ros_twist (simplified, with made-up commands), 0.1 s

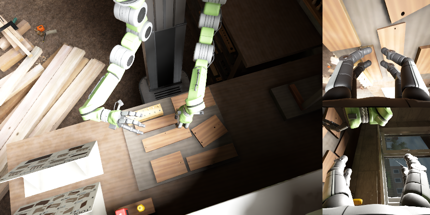R 517 -294 1121, 53 85 0, 0 0 100, 126, tips 18 -75 146, 18 74 147, -18 74 147, -18 -74 147. L 485 -84 910, -7 -22 -97, 97 -23 -2, 20, tips 18 18 147, 18 -18 147, -18 -19 147, -18 19 147. Base. Camera 901 -286 2208, -37 9 -92, 29 96 -2

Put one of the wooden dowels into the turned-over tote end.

right_twist: {linear: {x: 0.000, y: 0.000, z: 0.000}, angular: {x: 0.00, y: 0.00, z: 0.00}}
right_gripper: {position: 0.126}
right_thumb: {thumb_x: 0.000, thumb_y: 0.000, thumb_z: 0.000}
right_index: {index_x: 0.000, index_y: 0.000, index_z: 0.000}
right_middle: {middle_x: 0.000, middle_y: 0.000, middle_z: 0.000}
right_ring: {ring_x: 0.000, ring_y: 0.000, ring_z: 0.000}
left_twist: {linear: {x: -0.204, y: -0.143, z: 0.047}, angular: {x: -0.01, y: 0.13, z: -0.83}}
left_gripper: {position: 0.021}
left_thumb: {thumb_x: 0.000, thumb_y: 0.000, thumb_z: 0.000}
left_index: {index_x: 0.000, index_y: 0.000, index_z: 0.000}
left_middle: {middle_x: 0.000, middle_y: 0.000, middle_z: 0.000}
left_ring: {ring_x: 0.000, ring_y: 0.000, ring_z: 0.000}
cmd_vel: {linear: {x: 0.000, y: 0.000}, angular: {z: 0.00}}
